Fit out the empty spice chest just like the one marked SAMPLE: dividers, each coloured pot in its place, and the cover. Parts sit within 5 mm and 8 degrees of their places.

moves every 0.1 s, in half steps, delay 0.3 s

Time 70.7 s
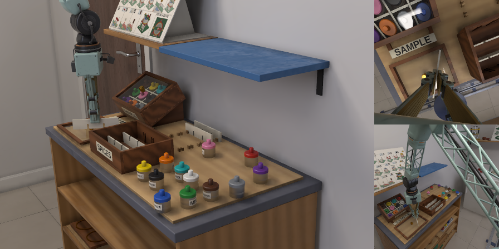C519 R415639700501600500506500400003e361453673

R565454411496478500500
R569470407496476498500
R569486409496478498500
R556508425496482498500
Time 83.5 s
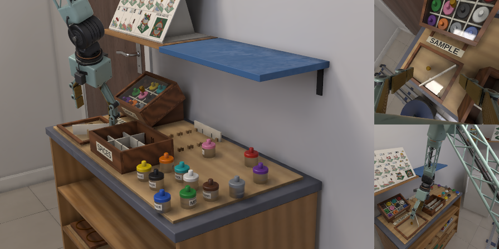C519 R416636699494593536575528440136e369453653

R496502504480536509460
R496504504480534509460
R496504502480534509460
R498504504480536509460
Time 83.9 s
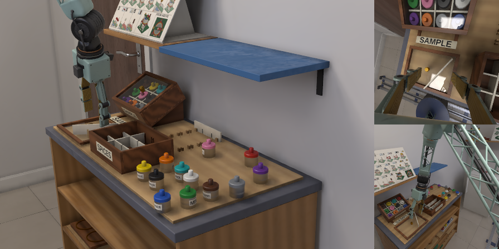C519 R416637700494597525554524419090e366452659

R496504506477536511460
R496502506475538511471
R498504506475536511500
R496504506480534509500
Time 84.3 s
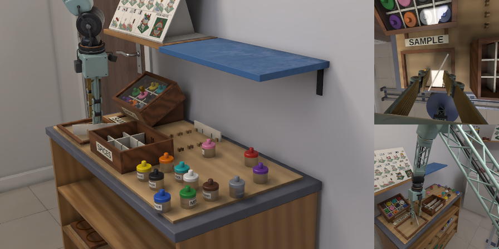C519 R415637700492599514533516407040e365453664

R498508504484526507500
R498512502
R498510500
hold
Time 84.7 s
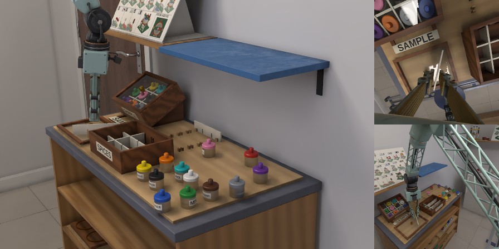C519 R414638701487599500506501400018e366457673

hold
hold
R500496496
R501492490500502500500
R500496492
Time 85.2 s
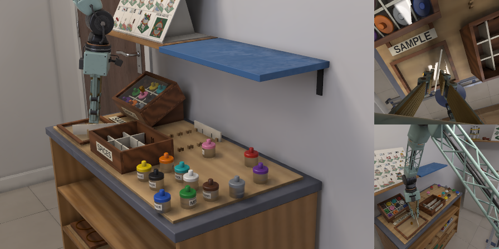C519 R414640701486599499505500400018e367458673

R500506496
hold
hold
hold
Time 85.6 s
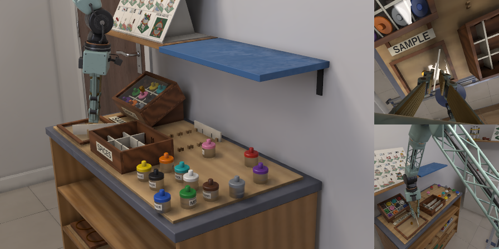C519 R414639700486599500504500400018e366457672

hold
R500514500
R500526500
R500528500
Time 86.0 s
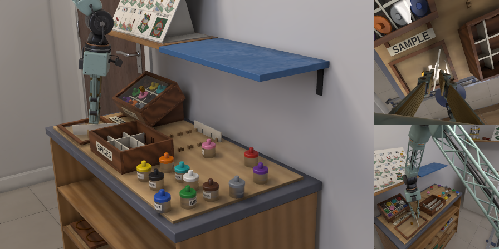C519 R414640700486599500504500400018e367457672

R500516500500500500482
hold
hold
hold
